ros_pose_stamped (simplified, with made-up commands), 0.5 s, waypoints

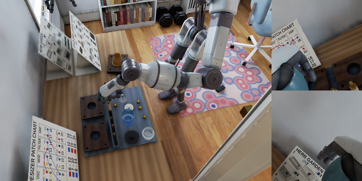R 817 -219 462, 0 0 -100, 100 0 0, 119, tips 21 -14 152, 30 130 154, 6 130 155. L 754 353 199, 3 -1 -100, -100 0 -3, 15, tips 24 -33 133, 26 -82 135, 8 -54 93. Base. Camera 881 1011 1162, -24 -55 -80, -91 41 -1
right_pose: {position: {x: 0.8169, y: -0.2188, z: 0.4624}, orientation: {x: 0.707, y: 0.707, z: -0.001, w: 0.001}}
right_gripper: {position: 0.1190}
right_thumb: {thumb_x: 0.0213, thumb_y: -0.0136, thumb_z: 0.1519}
right_index: {index_x: 0.0299, index_y: 0.1296, index_z: 0.1536}
right_middle: {middle_x: 0.0057, middle_y: 0.1303, middle_z: 0.1545}
left_pose: {position: {x: 0.7538, y: 0.3533, z: 0.1985}, orientation: {x: -0.705, y: 0.709, z: -0.013, w: 0.008}}
left_gripper: {position: 0.0147}
left_thumb: {thumb_x: 0.0243, thumb_y: -0.0331, thumb_z: 0.1332}
left_index: {index_x: 0.0258, index_y: -0.0820, index_z: 0.1349}
left_middle: {middle_x: 0.0085, middle_y: -0.0544, middle_z: 0.0930}
base: {forward: 0.0000, left: 0.0000, turn_left: 0.000}

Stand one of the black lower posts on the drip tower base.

right_pose: {position: {x: 0.8166, y: -0.2198, z: 0.4624}, orientation: {x: 0.707, y: 0.707, z: -0.002, w: 0.001}}
right_thumb: {thumb_x: 0.0213, thumb_y: -0.0135, thumb_z: 0.1519}
right_index: {index_x: 0.0300, index_y: 0.1295, index_z: 0.1536}
right_middle: {middle_x: 0.0057, middle_y: 0.1302, middle_z: 0.1545}
left_pose: {position: {x: 0.7711, y: 0.3901, z: 0.1761}, orientation: {x: -0.709, y: 0.705, z: -0.010, w: 0.014}}
left_gripper: {position: 0.0149}
left_thumb: {thumb_x: 0.0242, thumb_y: -0.0330, thumb_z: 0.1332}
left_index: {index_x: 0.0259, index_y: -0.0824, index_z: 0.1347}
left_middle: {middle_x: 0.0083, middle_y: -0.0544, middle_z: 0.0929}
